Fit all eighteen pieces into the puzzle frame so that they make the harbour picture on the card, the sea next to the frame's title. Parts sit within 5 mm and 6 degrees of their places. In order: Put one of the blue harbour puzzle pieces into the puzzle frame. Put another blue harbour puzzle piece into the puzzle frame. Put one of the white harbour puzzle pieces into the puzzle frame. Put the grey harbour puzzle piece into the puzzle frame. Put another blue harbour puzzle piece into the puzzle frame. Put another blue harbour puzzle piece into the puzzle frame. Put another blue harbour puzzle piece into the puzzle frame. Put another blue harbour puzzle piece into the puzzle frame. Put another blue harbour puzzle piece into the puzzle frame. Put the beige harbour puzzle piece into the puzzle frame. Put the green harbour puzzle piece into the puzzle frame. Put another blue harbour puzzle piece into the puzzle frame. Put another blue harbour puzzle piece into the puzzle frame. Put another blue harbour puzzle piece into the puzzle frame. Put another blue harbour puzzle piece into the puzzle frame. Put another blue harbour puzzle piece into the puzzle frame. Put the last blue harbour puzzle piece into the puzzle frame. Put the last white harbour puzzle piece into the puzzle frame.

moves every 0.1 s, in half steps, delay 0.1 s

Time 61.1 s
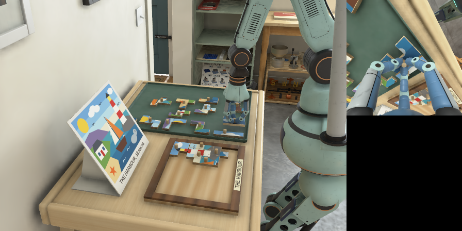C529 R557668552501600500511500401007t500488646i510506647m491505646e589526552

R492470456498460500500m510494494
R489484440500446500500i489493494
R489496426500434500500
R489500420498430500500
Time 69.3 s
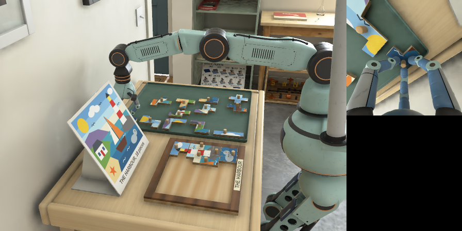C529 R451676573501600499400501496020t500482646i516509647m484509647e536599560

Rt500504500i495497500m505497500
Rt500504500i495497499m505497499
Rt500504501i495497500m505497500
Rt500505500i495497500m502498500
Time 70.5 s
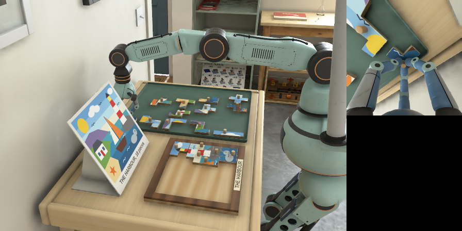C529 R451676573501600499400500496007t500487646i509505646m490506646e536599560

R502468500
R508458494500504500500
R518458484500508500500
R534462470502516502500
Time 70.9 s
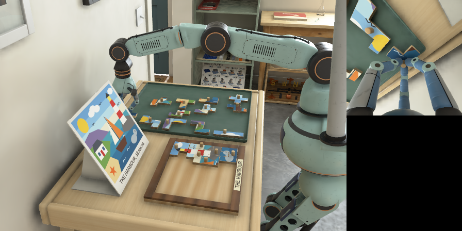C529 R452669572500600500400500498007t500487646i509505646m490506646e536593560

R552468455502524502500
R569482439500534500500
R583494429500542500500
R589500423500544498500
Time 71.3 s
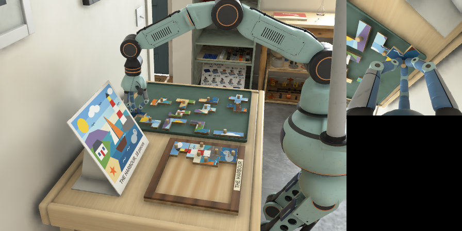C529 R464664561499600501402499519007t500487646i509505646m490506646e544570555

R593500421498544498500
R591502423498544498500
R589500423498546498500
R589500423498546498500i491494495
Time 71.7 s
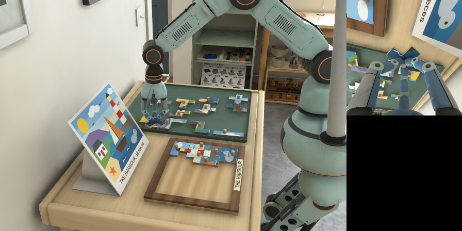C529 R487664542499600501416499555007t500487646i509505646m490506646e557549546

R589500423498544498500
R591500423500544498500
R591500423500546498500
R589502421498546498500
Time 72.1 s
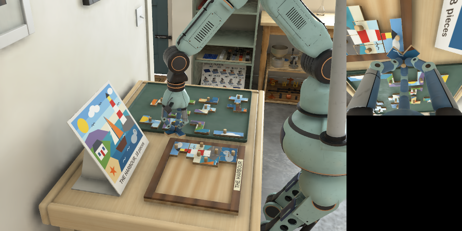C529 R504664527500600502436498576007t500487646i509505646m491506646e564542540

R589502421498546498500
R589500423498546498500
R589500423498544500500
R589500423498544500500
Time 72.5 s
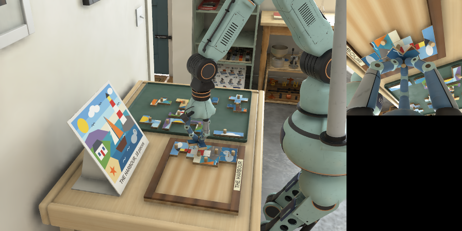C529 R523664510500600502466499594007t500487646i509505646m491506646e573535533

R585500425498544498500
R573502435498540498500
R557506449498530498500
R538510466498520498500
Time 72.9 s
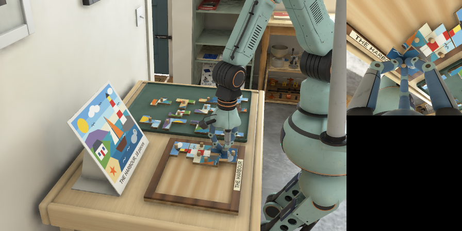C529 R541664495500600501495499600007t500487646i510505646m491506646e581531527

R522516480498512498500
R510520490m509493495
R504522498
R500520500
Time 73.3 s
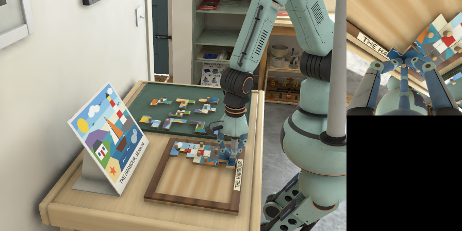C529 R545668491501600501503499600007t500487646i509505646m490506646e581532523

R498516500
hold
hold
hold
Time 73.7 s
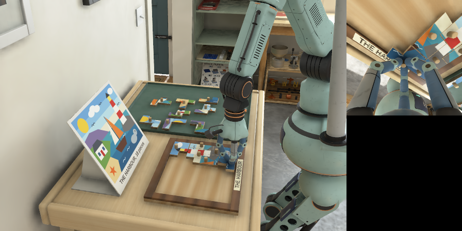C529 R545671491501600500503500600007t500487646i509504646m490505646e579534522

R502500502500502500500
R504502502500504502500
R502506500
R500510500
R500512500
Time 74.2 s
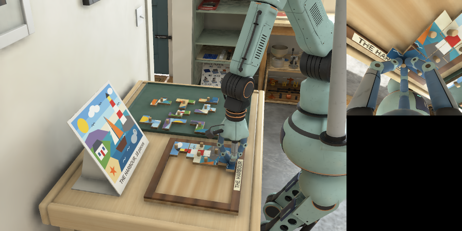C529 R545671491500600500505500600007t500487646i509504646m490505646e578534522

R500510500
R502508502
R502506504
R502504504500498500500
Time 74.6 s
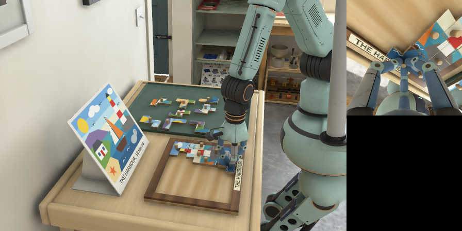C529 R545673491500600500505500600007t500487646i509504646m490505646e577535521

hold
hold
hold
Rt500504498i495498498m504497498
Rt500501500i499500500m501500500
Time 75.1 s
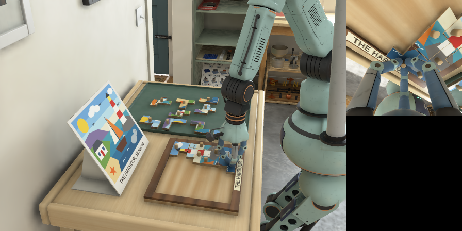C529 R546674492500600500504500600007t500487646i509504646m490505646e577535521

Rt500498500i502501500m498501500
Rt500496500i504502500m496502500
Rt500495499i504502499
Rt500497500
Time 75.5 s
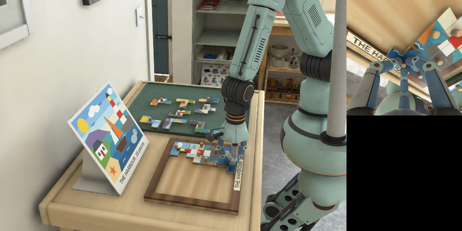C529 R546674492500600500504500600011t500485646i511506646m488507646e577535521

Ri503502500m497502500
Ri503502501
hold
hold
R500486500t500499500m499501500
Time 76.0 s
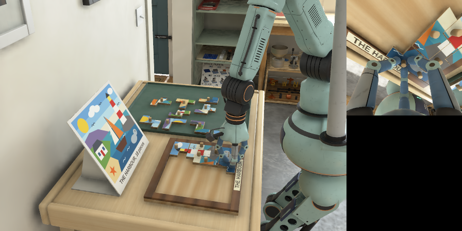C529 R546674492500600500504500600020t500482646i516508647m485509646e577535521

R500472502i500501500
R502466510
R502468522
R504476542
